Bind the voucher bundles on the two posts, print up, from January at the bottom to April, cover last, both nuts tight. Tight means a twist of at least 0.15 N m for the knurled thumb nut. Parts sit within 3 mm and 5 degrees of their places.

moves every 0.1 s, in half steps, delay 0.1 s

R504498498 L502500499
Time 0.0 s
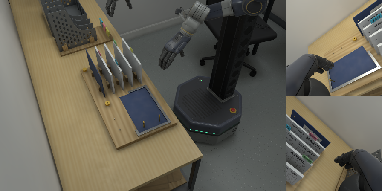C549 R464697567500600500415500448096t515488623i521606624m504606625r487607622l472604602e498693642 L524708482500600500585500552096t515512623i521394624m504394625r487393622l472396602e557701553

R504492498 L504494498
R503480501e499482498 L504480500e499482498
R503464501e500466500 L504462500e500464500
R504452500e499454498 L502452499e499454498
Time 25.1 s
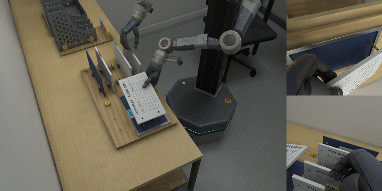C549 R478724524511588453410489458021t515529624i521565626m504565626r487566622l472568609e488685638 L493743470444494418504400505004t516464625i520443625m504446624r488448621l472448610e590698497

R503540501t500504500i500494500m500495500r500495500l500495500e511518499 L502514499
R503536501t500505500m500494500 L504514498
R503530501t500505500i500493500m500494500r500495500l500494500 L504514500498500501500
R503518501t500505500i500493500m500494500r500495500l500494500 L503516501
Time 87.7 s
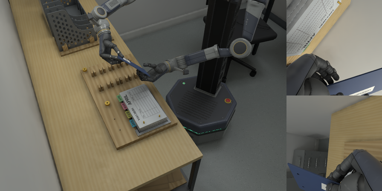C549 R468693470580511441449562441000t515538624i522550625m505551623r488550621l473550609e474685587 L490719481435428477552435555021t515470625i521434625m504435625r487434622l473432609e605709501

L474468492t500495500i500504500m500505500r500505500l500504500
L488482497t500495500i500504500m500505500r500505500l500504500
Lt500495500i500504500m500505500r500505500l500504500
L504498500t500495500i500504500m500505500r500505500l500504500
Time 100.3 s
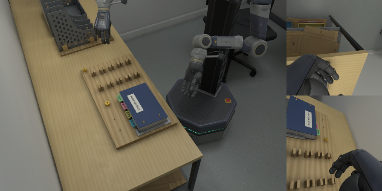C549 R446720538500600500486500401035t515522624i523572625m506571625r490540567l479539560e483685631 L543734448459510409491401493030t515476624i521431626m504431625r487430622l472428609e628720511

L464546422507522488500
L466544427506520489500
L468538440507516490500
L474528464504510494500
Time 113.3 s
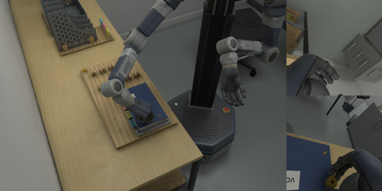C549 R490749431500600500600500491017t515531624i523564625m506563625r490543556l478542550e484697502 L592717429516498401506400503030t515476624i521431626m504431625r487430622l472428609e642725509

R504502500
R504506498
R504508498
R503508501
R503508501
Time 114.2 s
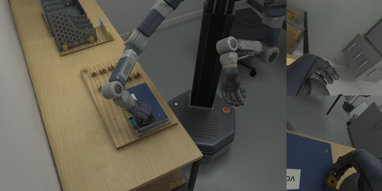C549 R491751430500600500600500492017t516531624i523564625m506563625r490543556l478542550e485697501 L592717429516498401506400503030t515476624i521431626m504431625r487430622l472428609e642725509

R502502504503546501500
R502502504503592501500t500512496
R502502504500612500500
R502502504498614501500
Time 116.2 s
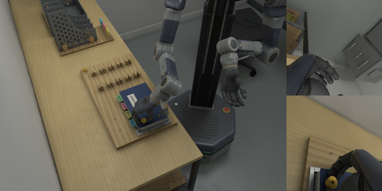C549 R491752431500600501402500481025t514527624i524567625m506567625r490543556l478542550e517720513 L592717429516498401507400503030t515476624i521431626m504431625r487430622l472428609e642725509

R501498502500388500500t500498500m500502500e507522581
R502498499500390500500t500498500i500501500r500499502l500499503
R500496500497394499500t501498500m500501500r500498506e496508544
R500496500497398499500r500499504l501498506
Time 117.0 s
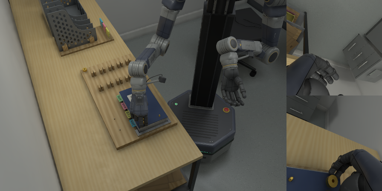C549 R491752431499600502521502402030t515524624i524569625m506570625r490540563l479540556e509721525 L592717429516498401506400503030t515476624i521431626m504431625r487430622l472428609e642725508

R500496500499388498500t500505500i500496500m500496500r500501503l500499503
R501496502499390498500r500501502
R501496502499390498500i500496500m500496500
R501496502501388497500t500504500i500501500m500496500
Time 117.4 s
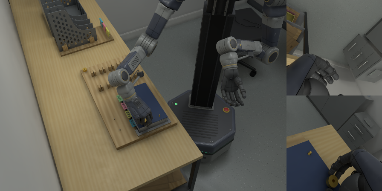C549 R491752431499600501587501450023t515529624i524566625m506567625r490540566l478539559e493709511 L592717429516498401506400503030t515476624i521431626m504431625r487430622l472428609e642725508

R503496501499424498500t500502500i500499500m500499500
R501498502500510500500t501506498i499496499m500497498r500500498l501501499e498502510
R502500504501580502500t501510497i499494499m500496498r500500497l501501497e523552569
R503498505498608501500t501508498i499496499
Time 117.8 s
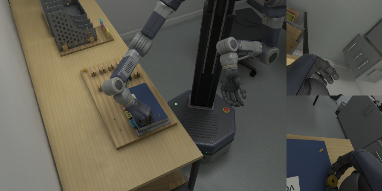C549 R491752431499600501589501453019t515532624i524565625m506566625r490540564l479539558e491708510 L592717428516498401506400503030t515476624i521431626m504431625r487430622l472428609e642725509

R502496504498612501500t501508498i499496499r500500497l501500497
R501498502500612500500t502508497i499495498m500494498r500500497
R501498502499610503500t502509497r500500497l500500498
R501498502499608503500t502510497i499493498m500492497r500500497l500500498
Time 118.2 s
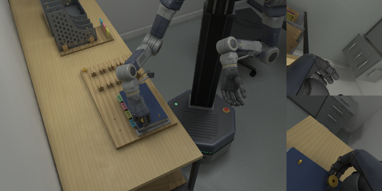C549 R491752431500600501525501403018t515533623i524565625m506566625r490540561l479540555e507721525 L592717429516498401506400503030t515476624i521431626m504431625r487430622l472428609e642725508

R503496501498608501500m500493498l500500498
R500496500498608501500r500501497l500501498e562514500
R500498500501610502500e556508478
R501498502501610502500
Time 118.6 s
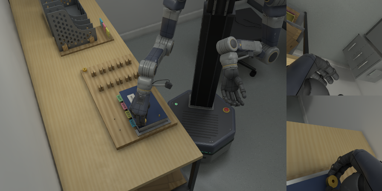C549 R491752431501600501447501415018t515532623i524564625m507565625r490541558l479540552e521724526 L592717429516498401506400503030t515476624i521431626m504431625r487430622l472428609e642725508

R499498503501608502500t501511497i499494499m499494498r499501499l500501499
R499498503501608502500
R499498503501610502500t501508498i499496499m500496499r500501499
R499498503501612502500t500502500i500499500m501499500r501500500
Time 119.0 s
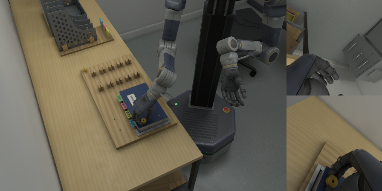C549 R492752431501600501402501480018t516532624i524564625m506564625r490542557l478541551e521721512 L592717429516498401506400503030t515476624i521431626m504431625r487430622l472428609e642725508

R499496503501602502500t500499500i500501500m501502500r501499501l500499501
R499496503501560502500t500499500i500503500m500503500
R501498502500520500500t500498499i500504499m500505500
hold
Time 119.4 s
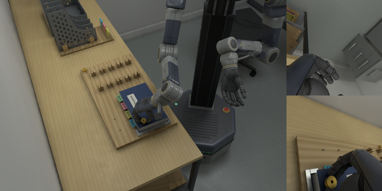C549 R491752431500600501404500528024t515528624i524567625m507567625r491541558l478540552e522716500 L592717429516498401507400503030t515476624i521431626m504431625r487430622l472428609e642725509

R501498502500500500500i500501500
R501500502500488500500t501499500
R499500503498448501500
R499500503497410499500t500498501r500499502l501500502
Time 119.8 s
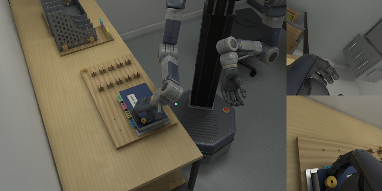C549 R491752431500600500401500512026t515527623i524568625m507569625r491541558l478540552e521718505 L592717428516499401507400503030t515476624i521431626m504431625r487430622l472428609e642725509

R500498504499392498500t500498501i500501500l501499504
R502498504500390500500t500498500
R501498502498394501500t500498500r499501504l500499504
R500498500498398501500l500500503
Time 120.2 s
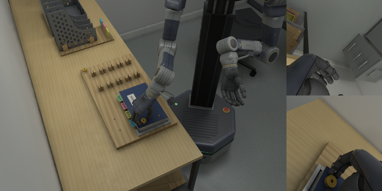C549 R491752431500600501423501437029t515525624i524569625m507569625r491540561l479539556e523724522 L592717429516498401506400503030t515476624i521431626m504431625r487430622l472428609e642725509

R498498501498400501500r499500504l500500502
R499498503498402501500r500500502l500500502
R499498503500402500500r500500502
R498498501500398500500r500500502e448486478
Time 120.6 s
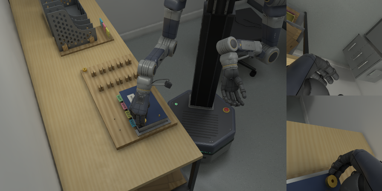C549 R491752431500600500485500401030t515524624i524569625m507569625r490540565l478539559e520724525 L592717429516498401506400503030t515476624i521431626m504431625r487430622l472428609e642725508

R498498501500392500500
R498498501500390500500
R500498500500388500500t500504500i500496500m499495500
R501498502500388500500
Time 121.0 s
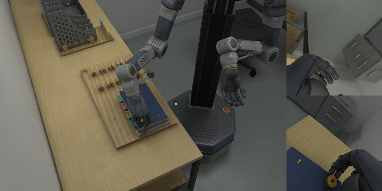C549 R490752431499600500562500422029t515525624i524568625m507568625r490540566l478539560e505717516 L592717429516498401506400503030t515476624i521431626m504431625r487430622l472428609e642725508

R503498501500388500500t500504500m500495500
R503498501500390500500t500503500i500502500m500501500
R501496502t500503500m500501500
R502496504500528500500t500499500i499500500m500499500
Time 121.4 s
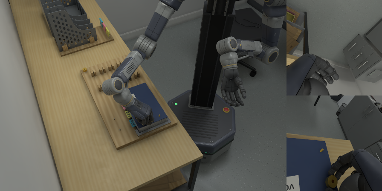C549 R490752430500600499598500480023t515530624i524568625m506566625r490540566l478539560e494705501 L592717428516498401506400503030t515476624i521431626m504431625r487430622l472428609e642725509

R503498505500590500500t500503499i499497500m500496499r500500499l501500499
R501498506500610500500t501507498i499494499m500494498r500500497l501500497
R502498504500612500500t501512496i499493498m500492497
R501500502500612500500t501510497r500500497l501500497
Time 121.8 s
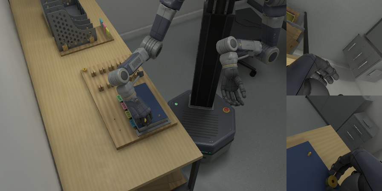C549 R491752431500600500558500419018t515532623i523565625m506565625r490540564l479539557e506718516 L592717429516498401506400503030t515476624i521431626m504431625r487430622l472428609e642725509

R501500502498610501500r500500497l501500497
R501498502498608501500
R501498502500606500500r500500497l500500498
R500498500500604500500l500500498e549510506
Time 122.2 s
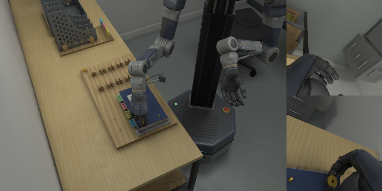C549 R491752431500600500481500402018t516532623i523565625m506564625r490540560l479539554e520724526 L592717429516498401507400503030t515476624i521431626m504431625r487430622l472428609e642725508

R500498500500606500500t500510497r500501497l500500498e547504487
R501498502500606500500t500509498i500496499m500494498l500501498
R499498503501608502500t500510497i500495499
R498498501501610502500r500501499
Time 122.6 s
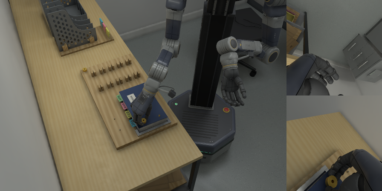C549 R491752431501600500417501444018t516532623i524565625m507564625r490541558l479540552e526724520 L592717429516498401507400503030t515476624i521431626m504431625r487430622l472428609e642725508

R498498501501612502500t500507498i499497499m499496498
R498498501500612500500t500502500i499500500m500499500
R499498503498584501500t500499500i500502500m500502500r500499501
R499498503501500502500t500499500i500503500m500503500
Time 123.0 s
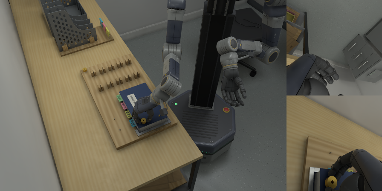C549 R491752431500600499401500517020t515530624i523565625m507565625r491541557l479540552e527718503 L592717428516499401507400503030t515476624i521431626m504431625r487430622l472428609e642725509

R497500504500424500500t501498500i500504500m500504500
R498500505500394500500i500502500
R500498504500388500500i500499500
R501498502500390500500t500500499i500499500
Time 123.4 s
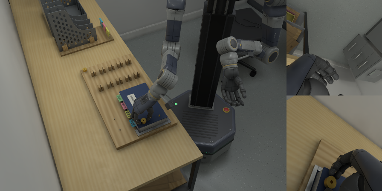C549 R491752431500600501412501452026t516528624i524568625m507568625r491540558l479540552e526723518 L592717429516498401507400503030t515476624i521431626m504431625r487430622l472428609e642725509

R500498500498392501500t499498500i500500501m500501500r500500502l500500502
R502498499497392499500i500501500l500500503e473504532
R500496500497394499500i500501500m500501500e450496517
R499498503497394499500t500498500i500501500r500499503l500500503
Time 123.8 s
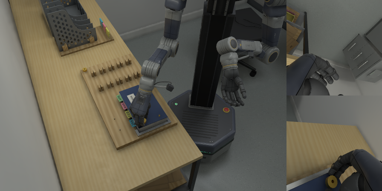C549 R491752431500600501474501404028t515526624i524568625m507569625r491540560l478540554e521724525 L592717429516498401506400503030t515476624i521431626m504431625r487430622l472428609e642725508

R501496502497394499500i500501500r500500502l500500503
R500496500497392499500i500501500r500500502l500500502e428474463
R500498500500388500500r500500502l500500502
R498498501500388500500t500499501
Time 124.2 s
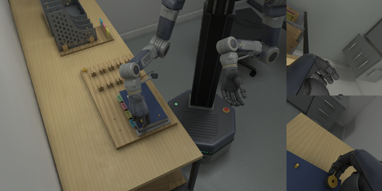C549 R491752431499600500552501415030t515524624i524569625m507570625r491540563l478540557e507719518 L592717429516498401506400503030t515476624i521431626m504431625r487430622l472428609e642725509

R500496500499388498500t500502501i500498501m500497500r499500503l501499502
R502496499499390498500t500504500i500496500m500495500
R502496499500396500500t500505500i500495500m500495500
R501496502500432500500t500505500i500494500m500499500
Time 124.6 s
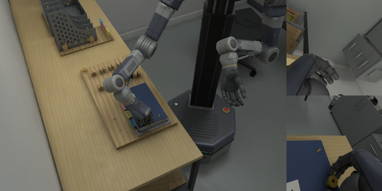C549 R490752431499600500598501480024t515527624i524566625m507566626r490540565l479539559e494705502 L592717429516498401506400503030t515476624i521431626m504431625r487430622l472428609e642725509

R502496504499474498500t500504500i500499500m500501500
Rt500501499i500499499m500498499
Rt500505498i499497498m500495498r500501499l500500499
Rt501508498i499495499m499494498r500500497l500500497
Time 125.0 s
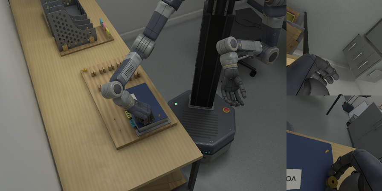C549 R490752431500600499600500491020t515530624i524565625m507566625r490540565l479539559e493702499 L592717429516498401506400503030t515476624i521431626m504431625r487430622l472428609e642725509

Ri499496499l501500497
R501498502501520502500m500494498r500500497
R501498502501564502500i500496499r500500497l501501498
R501500502501598502500l500500498
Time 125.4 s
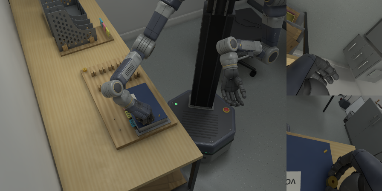C549 R491752431500600500595501470018t515531624i524564625m507565625r490540562l479540556e495707504 L592717429516498401506400503030t515476624i521431626m504431625r487430622l472428609e642725509

R501500502498610501500t500508498r500500497l500500498
R501498502498612501500t500509497i499495499m499493498r500501497l500500498
R501498502500612500500t500511497i499494499l500501498
R501500502500610500500m499492497r500501498l500501498
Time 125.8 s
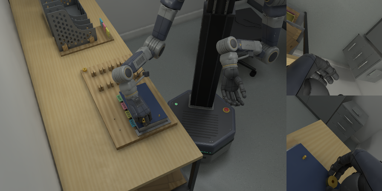C549 R491752431500600501542501409017t515532624i524564625m506565625r490540558l478540553e510720519 L592717429516498401506400503030t515476624i521431626m504431625r487430622l472428609e642725509

R501500502498608501500i498493498r500501498l500501498
R500498500498606501500
R500498500500606500500m500493498r500501499l500501499e550510508
R499500503501606502500e547506487
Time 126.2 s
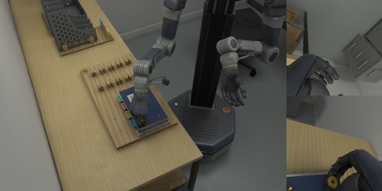C549 R491752431500600500464500407017t515531624i523563625m506564625r490541556l478541551e523724526 L592717429516498401506400503030t515476624i521431626m504431625r487430622l472428609e642725508

R499500503501606502500
R499500503501606502500i499495498r499502499e512492455
R499500503501610502500
R499500503498612501500t500508497i500496499m500496498r500501500
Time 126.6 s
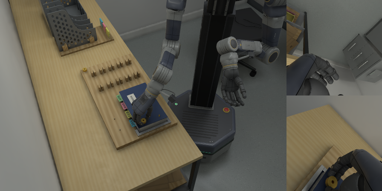C549 R491752431500600501408500461017t515531624i523563625m506564625r490543556l478542551e527723516 L592717429516498401507400503030t515476624i521431626m504431625r487430622l472428609e642725508

R499498503498612501500t500502499i500499500m500499499r500499500
R499498503501590502500t500499500i500501500m500501500
R500498504501510502500t500498500i499503500m500502500r500499500
R500498504500430500500t500497500i500504500m500504500
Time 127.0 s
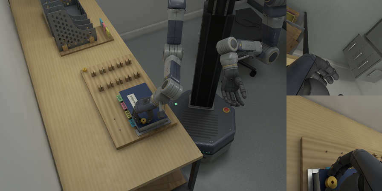C549 R491752430499600500401499511021t515529624i524565625m506565625r490542556l478542551e527718504 L592718428516499401507400502030t515476624i521431626m504431625r487430622l472428609e642725509

R500498504501394497500t500496500i500505500m500505500r500500501
R502498504500388500500t500496500i500503500r500499504l500499501
R501498502500390500500r500499503l501498505
R500498500500394500500r500499506l500499504e488510550
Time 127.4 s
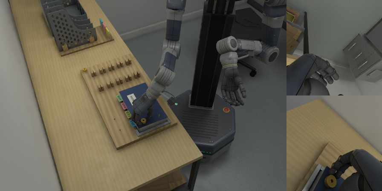C549 R491752431500600502423501436030t515525624i523569625m506570625r490541559l478541553e527724521 L592717429516498401506400503030t515476624i521431626m504431625r487430622l472428609e642725509

R499496498497396499500i500501500l501499506e470502534
R500498500497398499500e457498518
R498498501499396498500r500500502l501499503
R498498501499394498500r500500502
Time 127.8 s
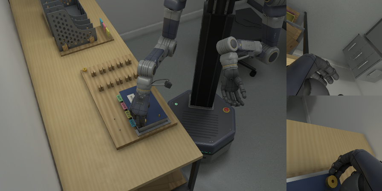C549 R491752431499600501489501401031t515524624i523570625m506570625r490540563l479539558e519724525 L592717429516498401506400503030t515476624i521431626m504431625r487430622l472428609e642725508

R500496500499392498500r500500502l500500501
R502496499499390498500t500501500m500499500r500500502l500500501
R500496500499390498500t500504500i500496500m500495500
R500496500499390498500
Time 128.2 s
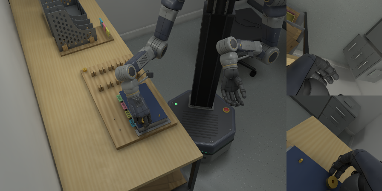C549 R491752431499600501565501424029t515525624i523569625m506568625r490540566l479539560e505717515 L592717429516498401506400503030t515476624i521431626m504431625r487430622l472428609e642725508

R500496500500388500500i500496500m500495500
R501496502500392500500t500503500i500496500m500496500
R501496502500456500500i500496500m501500500
R502498504500544500500t500503500i500501500
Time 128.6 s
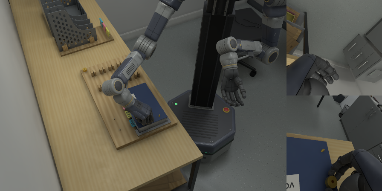C549 R491752430499600500598501479021t515529624i524565625m506564626r490540566l479539560e494705501 L592718428516499401506400503030t515476624i521431626m504431625r487430622l472428609e642725508

R503500505498598501500t500501500i500499500m500497499
R503498505498612501500t501507498i499496499m499494498r500500498l500500498
R501498502500612500500t501511496i499493498m499492497r500500497l501500497e568554570
R500500500500610500500t501512497m499491497r500500497
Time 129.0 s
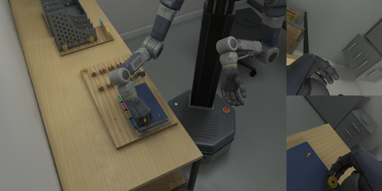C549 R491752431499600501555501416018t515531623i523564625m506565625r490540564l479539558e507719517 L592717429516498401506400503030t515476624i521431626m504431625r487430622l472428609e642725508

R501498502498608501500t501511497i499494498m500491497r500500497l501501497
R501498502498608501500r500500497
R501498502498606501500r500500497l500500498
R501498502498606501500t500511497r500500497l500500498e552508502
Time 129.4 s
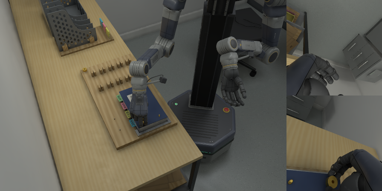C549 R491752431500600500478500403018t516531624i523564625m507564625r490540561l479540555e520724526 L592717429516498401506400503030t515476624i521431626m504431625r487430622l472428609e642725508

R501498502500606500500e548502480
R501498502501606502500r500501497l500501498
R501498502501608502500
R499498503499610503500
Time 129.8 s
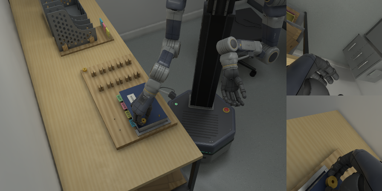C549 R491752431500600500415500448018t515531624i523564625m507564626r490541557l479541553e527724519 L592717429516498401507400503030t515476624i521431626m504431625r487430622l472428609e642725508

R499498503499612503500t500506498i500497499m500495498
R499498503500612500500t500501500i500499500m500499500r500500501l500500501
R501498502500590500500t500499500i500502500m500502500
R502496504500546500500t500498500i500503500m500503500
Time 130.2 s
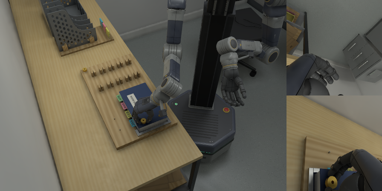C549 R491752430499600500403499523020t515529624i524564625m507565626r490541558l478541553e527717501 L592717428516498401507400503030t515476624i521431626m504431625r487430622l472428609e642725509

Rt500497500i500504500m500504500
Rt500497500i500503500
R500498500500500500500m500504500r500499501l500499501
Rt500498500r500500502l500500502
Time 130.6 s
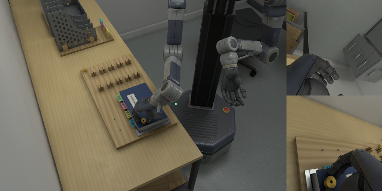C549 R491752431500600500404500528028t515526624i524568625m507569626r490541559l478540553e528716500 L592717429516498401507400503030t515476624i521431626m504431625r487430622l472428609e642725509

Rt500498500i500501500m500501499r500500502l500500502
R501500502r499501504l500500502
hold
R499500503r500501503l500500502
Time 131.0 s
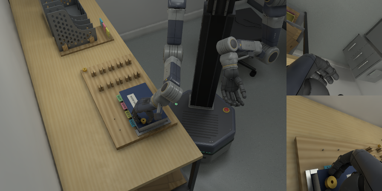C549 R491752431500600500404499528030t515525624i524569625m507570625r490541563l478540556e528716500 L592717429516498401506400503030t515476624i521431626m504431625r487430622l472428609e642725509

Rr500500502
Rr500500502l500500502
hold
Rr500499501l501500501
R501498502500494500500r500499501
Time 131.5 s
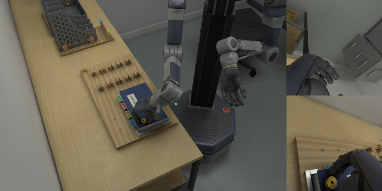C549 R491752431500600500404500528030t515524624i524569625m507570625r490541565l478540558e528716500 L592717429516498401506400503030t515476624i521431626m504431625r487430622l472428609e642725509

R501500502498458501500l501499501
R501500502498416501500
R501498506500394500500
R501496506500390500500
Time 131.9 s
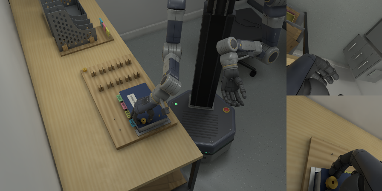C549 R491752431500600500403500476030t515524624i524569625m507570625r490540566l479539559e527722513 L592717429516498401507400503030t515476624i521431626m504431625r487430622l472428609e642725509

R502498504500390500500
R500500500500394500500
R500498500498396501500e478504534
R500498500498398501500e458498519
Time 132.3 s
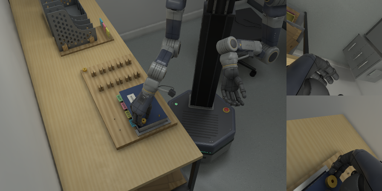C549 R491752431500600500450500413030t515524624i524569625m507570625r490540566l479539559e525725525 L592717429516498401507400503030t515476624i521431626m504431625r487430622l472428609e642725508

R498500505500398500500
R499500503500396500500
R500498500500394500500
R500498500502390499500
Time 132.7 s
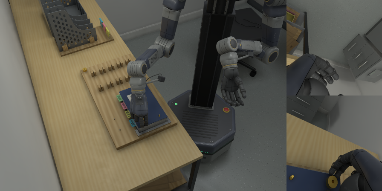C549 R491752431499600500525500403030t515524624i524569625m507570625r490540566l479539559e515722521 L592717429516498401506400503030t515476624i521431626m504431625r487430622l472428609e642725509

R498498501502388499500t500504500i500496500m500496500
R499498503500388500500
R501498502500388500500m500496500
R503498501502390499500t500503500i500496500m500496500
